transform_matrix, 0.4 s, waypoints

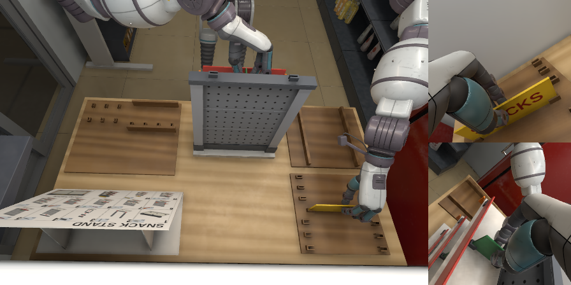R 641 23 1168, 30 5 -95, -3 100 4, 2, tips 22 46 153, 30 68 155, 6 68 155. L 920 363 934, 14 0 -99, -99 1 -14, 5, tips 21 -44 153, 30 -69 155, 6 -70 154. Base. Camera 1081 -80 1639, -46 3 -89, -1 100 4
right matrix: -0.952 -0.034 0.305 0.641 -0.019 0.998 0.052 0.023 -0.306 0.043 -0.951 1.168; gripper: 0.002; thumb: 0.022 0.046 0.153; index: 0.030 0.068 0.155; middle: 0.006 0.068 0.155
left matrix: -0.007 -0.990 0.138 0.920 -1.000 0.006 -0.005 0.363 0.004 -0.138 -0.990 0.934; gripper: 0.005; thumb: 0.021 -0.044 0.153; index: 0.030 -0.069 0.155; middle: 0.006 -0.070 0.154
base: 0.000 0.000 0.000

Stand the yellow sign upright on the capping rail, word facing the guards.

right matrix: -0.952 -0.034 0.304 0.641 -0.019 0.998 0.051 0.023 -0.305 0.043 -0.951 1.167; gripper: 0.012; thumb: 0.022 0.040 0.153; index: 0.030 0.075 0.155; middle: 0.006 0.075 0.155
left gripper: 0.000; thumb: 0.022 -0.052 0.151; index: 0.030 -0.062 0.154; middle: 0.006 -0.066 0.154
